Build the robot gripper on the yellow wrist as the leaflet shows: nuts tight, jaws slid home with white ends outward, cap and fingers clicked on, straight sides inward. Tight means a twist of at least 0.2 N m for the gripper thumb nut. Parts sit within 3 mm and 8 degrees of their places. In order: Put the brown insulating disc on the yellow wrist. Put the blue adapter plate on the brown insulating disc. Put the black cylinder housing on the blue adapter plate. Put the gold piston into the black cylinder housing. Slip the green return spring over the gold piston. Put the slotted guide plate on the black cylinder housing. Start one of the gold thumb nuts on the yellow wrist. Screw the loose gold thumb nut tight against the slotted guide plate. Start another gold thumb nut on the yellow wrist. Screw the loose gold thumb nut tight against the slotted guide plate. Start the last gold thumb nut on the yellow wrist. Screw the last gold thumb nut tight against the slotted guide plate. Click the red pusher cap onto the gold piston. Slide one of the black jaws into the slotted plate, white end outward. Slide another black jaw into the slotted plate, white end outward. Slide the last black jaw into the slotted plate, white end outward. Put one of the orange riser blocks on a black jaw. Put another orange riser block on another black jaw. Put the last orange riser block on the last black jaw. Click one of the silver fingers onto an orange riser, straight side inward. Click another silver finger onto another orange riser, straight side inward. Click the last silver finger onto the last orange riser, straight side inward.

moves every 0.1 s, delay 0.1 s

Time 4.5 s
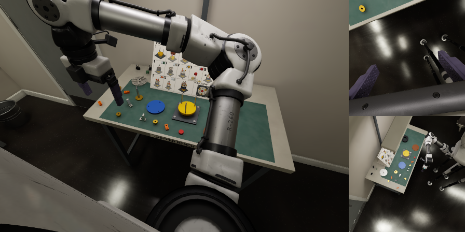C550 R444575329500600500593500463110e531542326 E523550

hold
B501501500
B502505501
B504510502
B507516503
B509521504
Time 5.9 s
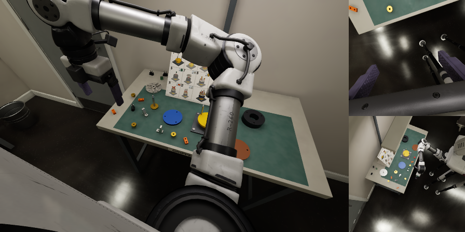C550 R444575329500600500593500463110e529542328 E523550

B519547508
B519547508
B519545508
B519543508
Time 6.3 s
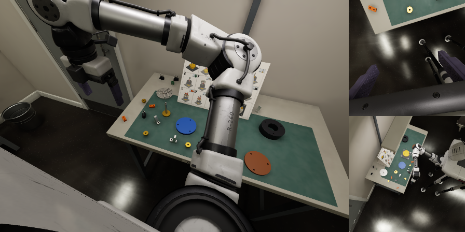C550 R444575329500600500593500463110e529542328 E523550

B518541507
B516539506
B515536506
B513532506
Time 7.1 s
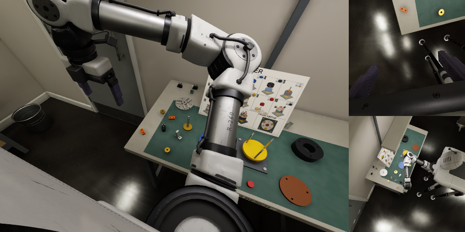C550 R444575329500600500593500463110e530542326 E523550

B503507501
hold
hold
hold
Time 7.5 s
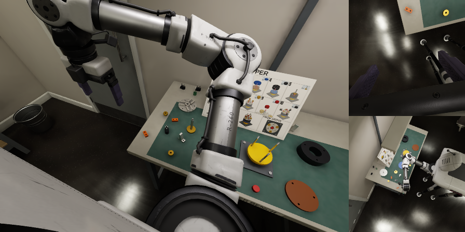C550 R444575329500600500593500463110e531542326 E523550

E493500
E472501
E439502
E404503
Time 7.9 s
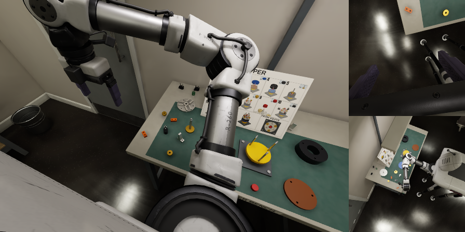C550 R439575326500600500595500468110e526542327 E520550

E379504
E371505
E382504
E411503
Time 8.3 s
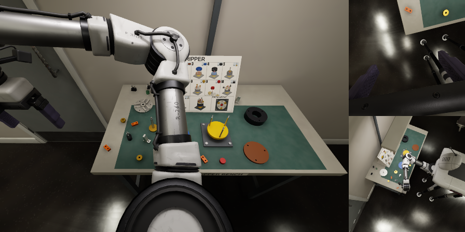C551 R402575289500600500599500514110e479542329 E493551

hold
hold
hold
hold
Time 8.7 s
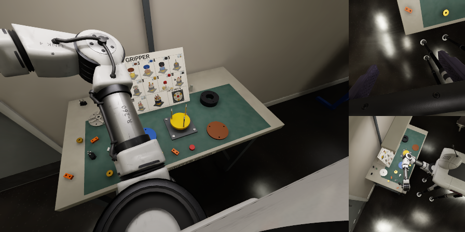C551 R391574264500600500593500537110e456541321 E479551

hold
hold
hold
R510503507500503500500
R521507515500508500500
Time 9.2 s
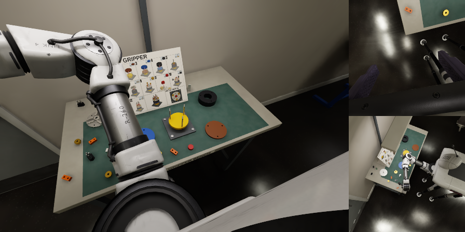C551 R392575264500600500593500537110e457542322 E479551

R535512526500513500500
R544515533500516500500
R551518537500518500500
R553518538500519500500e570514515
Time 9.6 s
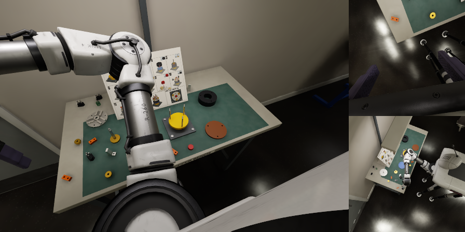C551 R408581277500600500599500516110e477546330 E479551

R554518538500519500500e576509507
R554518539500519499500e581500497
R553518539500520499500e580505492
R553518539500520499500e575514488
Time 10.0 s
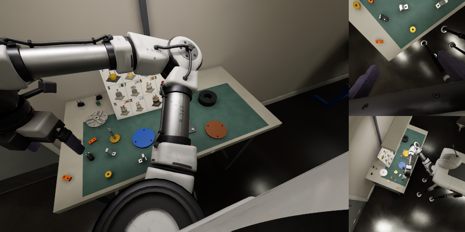C551 R429588293500600500599500489110e509549331 E479551

R553519538500519500500e576510478
R554519537500519500500e574504469
R556518535500519499500
R556518534500519499500
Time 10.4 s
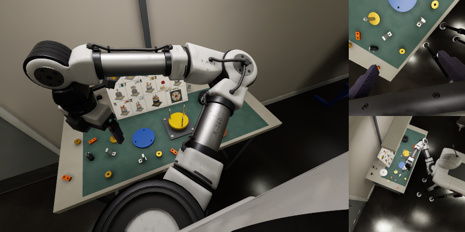C551 R451596308500600500593500463110e539554321 E479551

R557519532500519500500e558511456
R559519531500520500500e554503449
R560518528501520499500e548506449
R560518527500519499500e540516454
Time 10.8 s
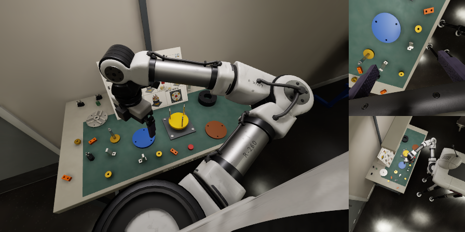C551 R474603321500600500579500439110e561558303 E479551

R560519527500519499500e535519455
R560519527500519500500e528518457
R560519526501519499500e523516460
R560519527501519499500e518513464
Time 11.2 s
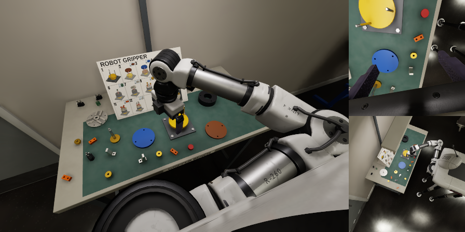C551 R497611332499600500561500420110e574566285 E479551

R560519527500520499500
R560519527500520500500
R560519527500519499500
R559519527500519499500e505510486
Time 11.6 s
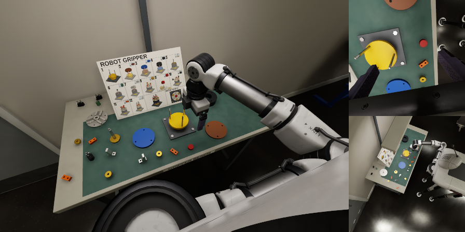C551 R521618343499600500537500407110e579572274 E479551

R557522526500519499500e503509491
R553528524501518499500e502512494
R539542518501512499500
R523552512501507499500e500523499
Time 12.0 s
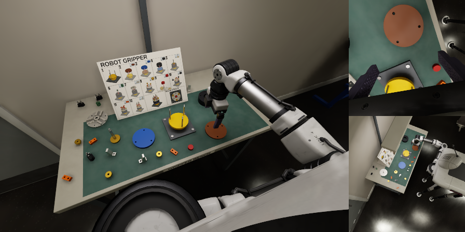C551 R542630353500600500514500401110e580578271 E479551

R508549506
R501536502500501500500
R499519501
hold
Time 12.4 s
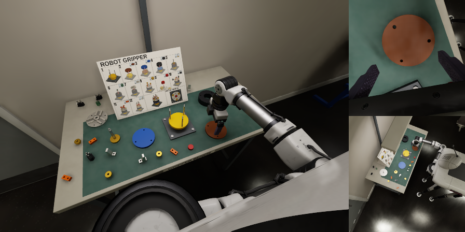C551 R544645354500600499511499401110e580585271 E479551

hold
hold
hold
R496508495
R492516491
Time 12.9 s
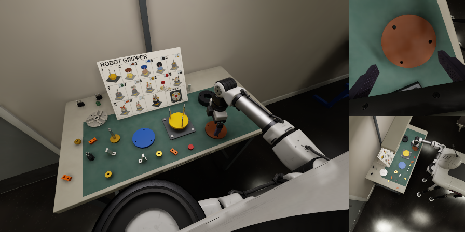C551 R544646354500600500511500401110e580585271 E479551

R493517492
R497513497
R501512499
R502513500
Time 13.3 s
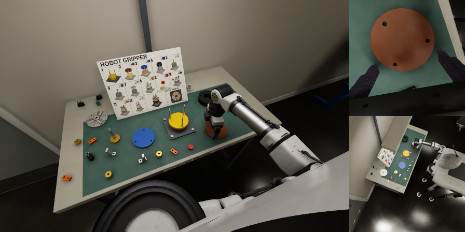C551 R542652352500600500511500401110e580589270 E479551

R506510500
R509505501e501498497
R509501501
R506500501
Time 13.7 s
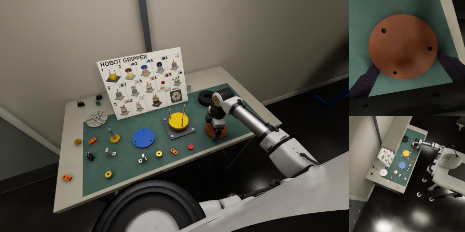C551 R545655352500600500511500401110e580589269 E479551

R503500500
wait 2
R500500500500500500460
R500500500500500500460
R500500500500500500460
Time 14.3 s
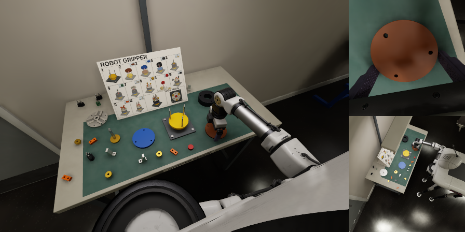C551 R546655352500600500511500401110e580589269 E479551

hold
hold
R500500500500500500490
R500500500500500500490
R500500500500500500490
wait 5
R499487500
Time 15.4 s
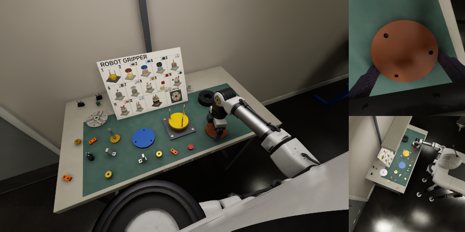C551 R546655352500600500511500401108e580589269 E479551

R497473501
R489457502501498500500
R478449503500495500500e499475512
R464449505500492500500e496471521
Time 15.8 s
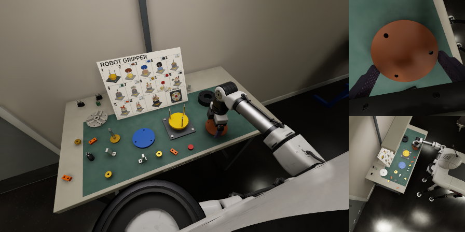C551 R543643353500600501513501401108e580583270 E479551

R454455506500490500500
R448460506500489500500
R446460507500489500500
R446461507500489500500e483477537
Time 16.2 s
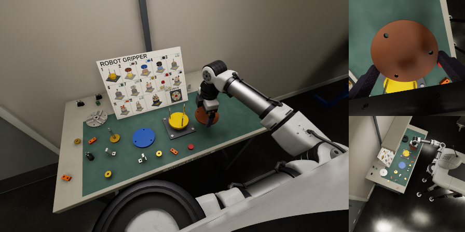C551 R525624354500600500527500404108e576573282 E479551

R447464507500489500500e480478538
R449477507500489501500e480485535
R453494506500490501500e481494531
R470512504500493501500
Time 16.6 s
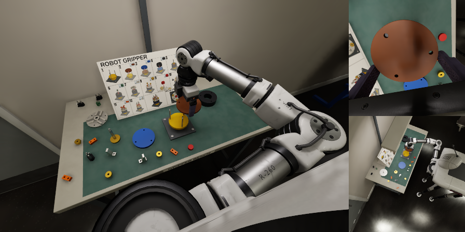C551 R504613357500600500541500409108e568567296 E479551

R487520501
R498516500
R501507500
R501501500
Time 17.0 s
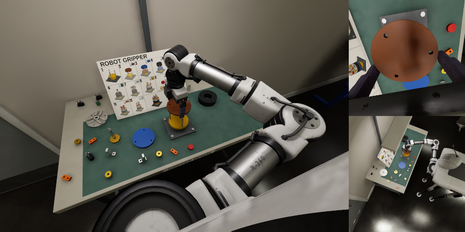C551 R498619357499600500545500411108e567570298 E479551

hold
hold
R500504499500500499500
R500508498
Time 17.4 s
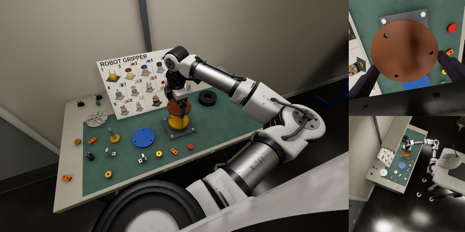C551 R498619357500600500545500411108e567570298 E479551

R500510499
R500510499
R500510500
R500512500
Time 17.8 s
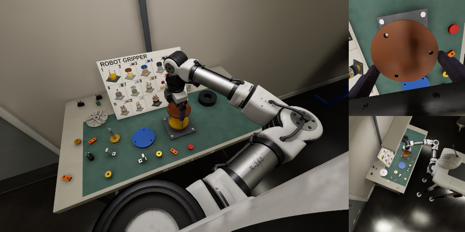C551 R498624357500600500545500411108e567572298 E479551

R500517500
R500522499
R500526500e500509501
R500527500
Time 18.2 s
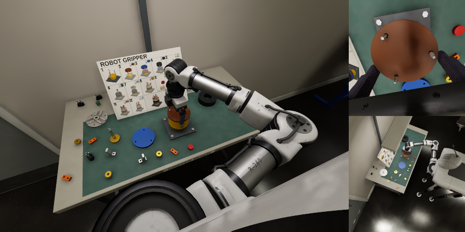C551 R498632357500600500545500411108e567577298 E479551

R500526500
R500523499500500500500
R500516499
R500510500
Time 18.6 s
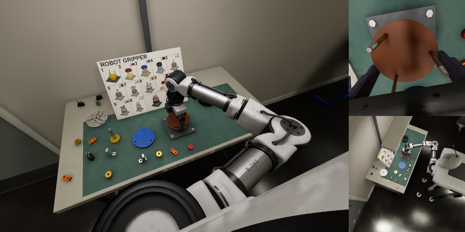C551 R498642357500600500545500411108e567581298 E479551

R500505500
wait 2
R500501500500500500510
hold
R498500498
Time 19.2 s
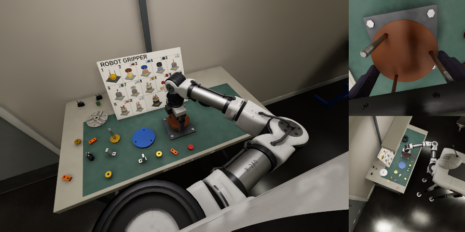C551 R498643357500600500545500411108e567582298 E479551

R494499496
R488493495
R484484494
R473486489e491492513
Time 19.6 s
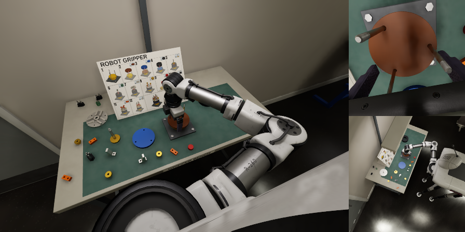C551 R494640355500600500545500411110e566581300 E479551

R456497481e483497522
R442508476e477503529
R437513473e469509534
R437513473e466508535
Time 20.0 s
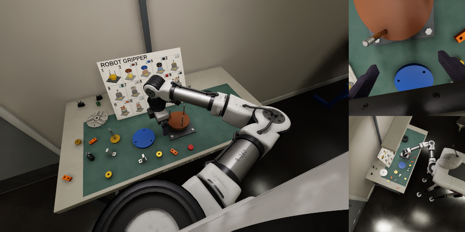C551 R474641346501600500545500411110e557582310 E479551

R438513473e461510535
R448514478e464510529
R465518484e472512519
R482516492e486509509
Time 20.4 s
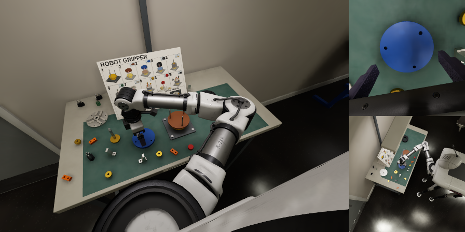C551 R454647336501600500545500411110e543585322 E479551

R493508497500501501500
hold
hold
R502503499
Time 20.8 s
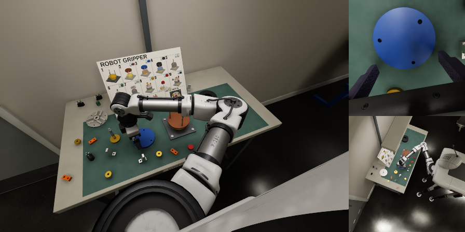C551 R452649335500600500544500410110e541587322 E479551

R503507498
R503513498
R503515500
R506512503
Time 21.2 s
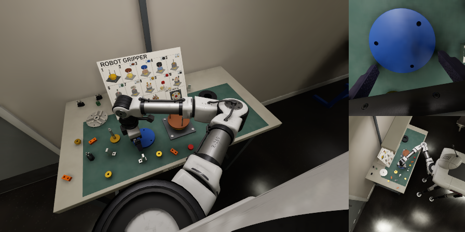C551 R453654335500600500544500410110e542589321 E479551

R508505504
R508501503
R506500502
hold
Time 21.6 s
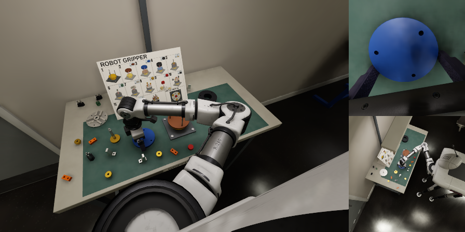C551 R456655336500600500544500410110e545590320 E479551

R501501501
hold
R500500500500499500460
R500500500500499500460
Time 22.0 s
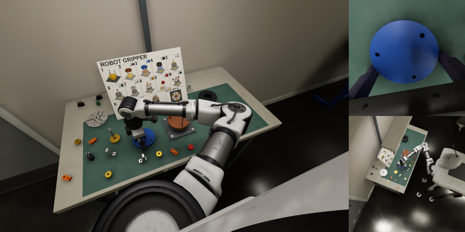C551 R456655336500600500545500410110e545590320 E479551

R500500500500500500460
hold
hold
R500500500500500500490
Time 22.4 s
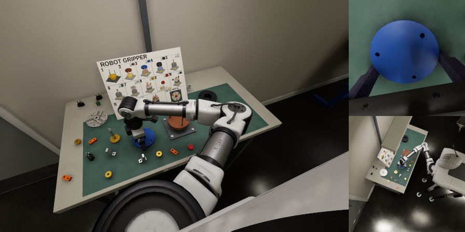C551 R456655337500600500545500411108e545590320 E479551

R500500500500500500490
R500500500500500500490
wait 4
R500486500
R500470500e503483501
R503450502500502500500e503472501
R508440505500504500500e506470498
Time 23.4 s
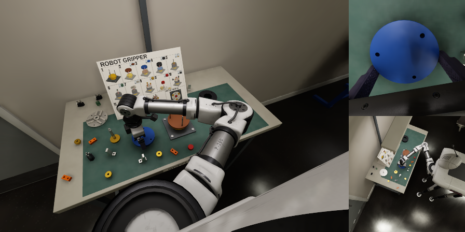C551 R456648336500600500545500410108e546584320 E479551

R522440512500511500500e516471489
R537449520499519500500e525474480
R550459526499525500500e530479473
R554465529500528500500e528484472
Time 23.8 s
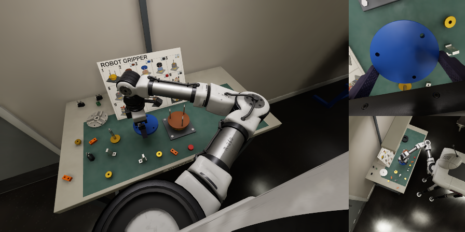C551 R467626342499600499527499404108e554574313 E479551

R555466530500529499500e525484473
R555470529500528499500e519472474
R552483527500526499500e516470475
R547498524501523499500e513484480
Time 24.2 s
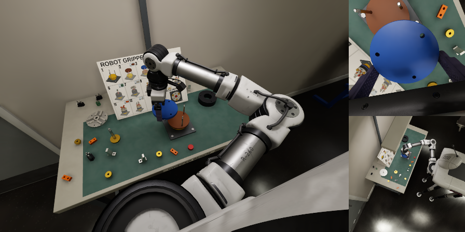C551 R488613354499600499488499401108e563564302 E479551

R529515515500515499500e508502490
R513524506500507499500e504512497
R501519501e501507500
hold
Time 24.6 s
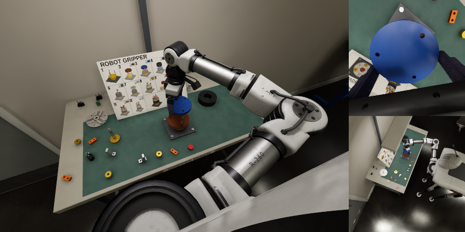C551 R498619360500600499470499405108e566567300 E479551

hold
hold
hold
R500502500
R499505499
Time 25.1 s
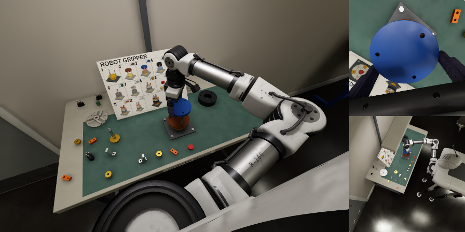C551 R498620360500600500470500405108e565566300 E479551

R499507499
R499508499
R500509500501500500500
R500511500
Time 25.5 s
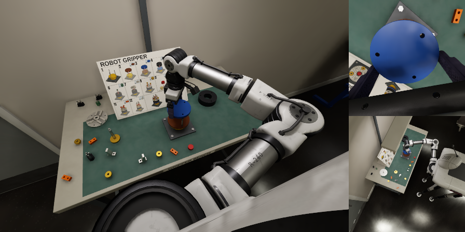C551 R498623360500600500470500405108e566568300 E479551

R501516500
R500520500
R500522500
R500523499
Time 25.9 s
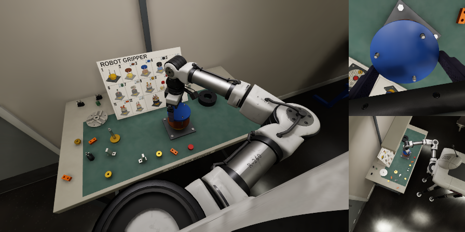C551 R498630360500600500470500405108e566573300 E479551

R500522499e501508502
R500520499
R500513500
R500508500
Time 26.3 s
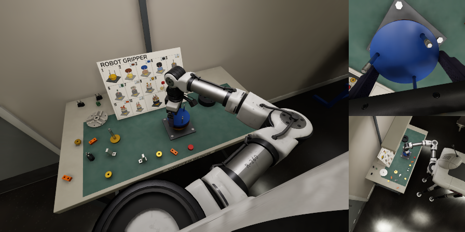C551 R498640360500600500470500405108e566577300 E479551

R500503500
hold
hold
R500501500500500499510
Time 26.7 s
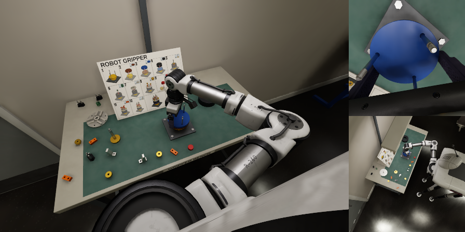C551 R498641360500600500470500405108e566578300 E479551

hold
R497501500
R493499502
R492491503
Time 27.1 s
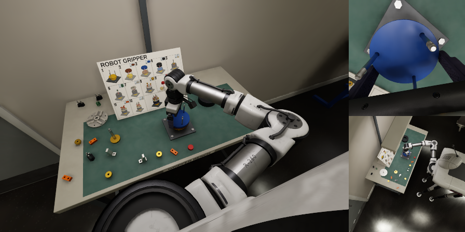C551 R497641360501600500470500405110e565578301 E479551

R495477502
R499461502e499478500
R501445503e499471499
R507449516e495474503
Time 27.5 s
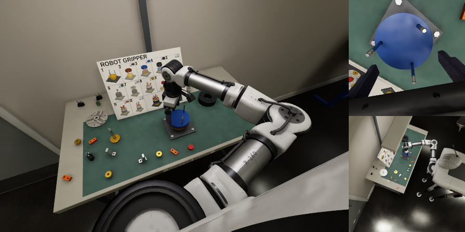C551 R496626361501600500470500405110e564569302 E479551

R515469537500501501500e490486511
R522497553500503501500
R526514560500503500500
R531523558500503499500
